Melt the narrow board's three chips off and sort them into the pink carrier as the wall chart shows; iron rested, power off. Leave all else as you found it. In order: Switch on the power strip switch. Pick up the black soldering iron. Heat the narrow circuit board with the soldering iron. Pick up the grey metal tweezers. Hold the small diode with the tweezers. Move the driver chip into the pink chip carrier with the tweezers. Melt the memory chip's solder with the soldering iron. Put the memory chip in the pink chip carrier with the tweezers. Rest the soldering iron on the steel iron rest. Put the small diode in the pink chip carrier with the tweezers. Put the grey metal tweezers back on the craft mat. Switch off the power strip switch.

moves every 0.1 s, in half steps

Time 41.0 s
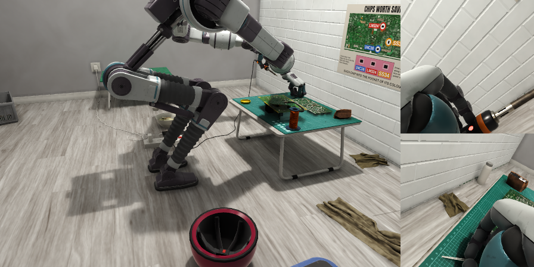C524 R650644716516598508552498415000t524547632i528567635m509554582e593562631 L612608799513593535410526465017t522462654i532424653m505424652e467547777

R500502500
hold
hold
Rt501503499i501497498
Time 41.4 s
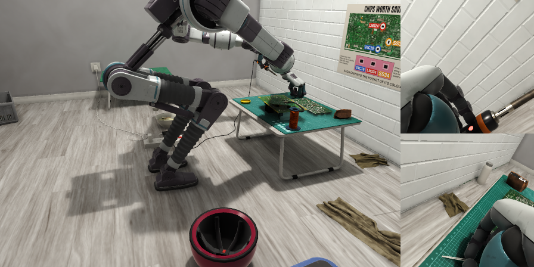C524 R650644716516598508552498415000t524547632i528567635m509555581e593562631 L612608799513593535410526465017t522462654i532424653m505424652e467547777

R500500500t501505498i501494497
R500488500t501507498i501493497m500501499
R501470498m500501498e520484490
R501450496500496500500t501507497e538470478
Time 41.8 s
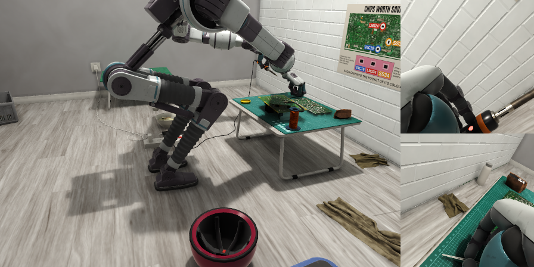C524 R650641716516598508552498415000t524547633i528567635m509556580e595561630 L612608799513593534410526465017t522462654i532424653m505424652e467547777

R503442490500490500500t501508497i502492496e544472466
R504458480500480500500e546486445
R505480470499470502500
R505496464499464502500
